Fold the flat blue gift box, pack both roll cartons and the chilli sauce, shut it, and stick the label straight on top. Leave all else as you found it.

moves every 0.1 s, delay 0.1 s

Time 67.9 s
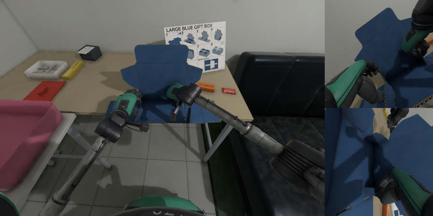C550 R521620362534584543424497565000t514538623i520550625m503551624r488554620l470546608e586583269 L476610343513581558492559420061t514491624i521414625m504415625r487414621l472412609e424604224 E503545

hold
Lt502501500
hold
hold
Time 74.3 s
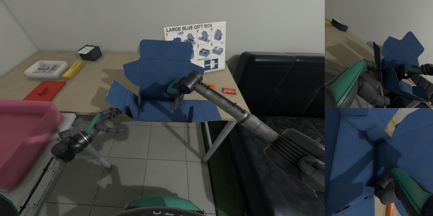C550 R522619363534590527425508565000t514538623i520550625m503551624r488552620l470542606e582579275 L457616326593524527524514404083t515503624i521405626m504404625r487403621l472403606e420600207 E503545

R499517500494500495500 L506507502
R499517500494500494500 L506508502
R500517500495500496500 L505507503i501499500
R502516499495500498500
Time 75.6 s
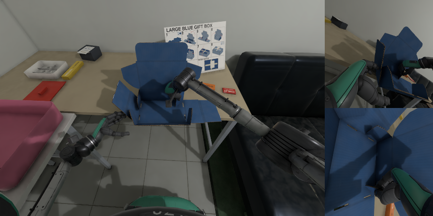C550 R521619363541588523426518565000t514538623i520551625m503551623r488552620l471541605e577577278 L461621325593524527524514404085t515503624i521402625m504404625r487403621l472403606e423600206 E503545

L503501503501500501500i500503500
L512499502506495506500
L522496502512490511500i500503500e526503485
L525492500515487514500e528501481
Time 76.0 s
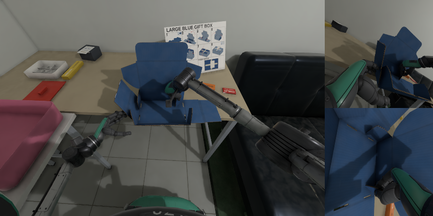C550 R521619363542588523426518565000t514538623i520551625m503551623r488552620l470541605e578577278 L465620326589528536530524408084t515503624i521404625m504404625r487403621l472403606e428601203 E503545

L520489501517487516500e528500483
L512487502518489517500i501502501e535501487
L507486505518492516500e542503495
L505489513514495512500i502501501e532505506
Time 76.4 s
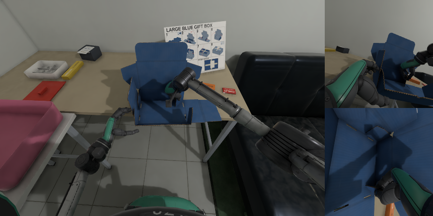C550 R521619363541588523426518565000t514538623i520551625m503551623r488552620l470541606e577577278 L470615326574534557535553423083t515503624i521405625m504404625r487403621l472403606e442602198 E503545

L505493520510499509500e514507517
L504496524506501509500i501499500
L504496524503501510500t500499501
L506495522499502513500i500499500
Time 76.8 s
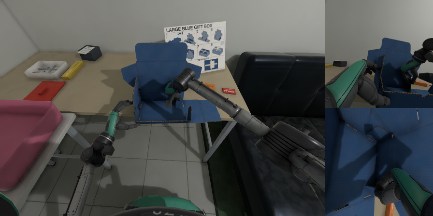C550 R521619363542588523426518565000t514538623i520551625m503551623r488552620l471541605e577577278 L472612335569538562527566430085t515504624i522405626m504404625r487403621l472403606e444605206 E503545

L508494519496503514500t500497501i500499500e444498522
L506495512496502510500e456496516
L503498506498501504500e481498507
Lt501496501i500501500m500501500r500505500l500502501
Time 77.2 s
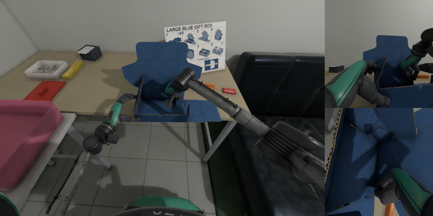C550 R521619363542588522426518565000t514538623i520551625m503550623r488552620l470541605e578577278 L473610339565549558516566427085t515504624i521404626m504404625r487403621l472403606e428604211 E503545

Lt501492501i500504500m500502500r500506500l500504502
hold
Lm500502500l500503501
Lt500494501i501504501m500502500r500502500l500502501
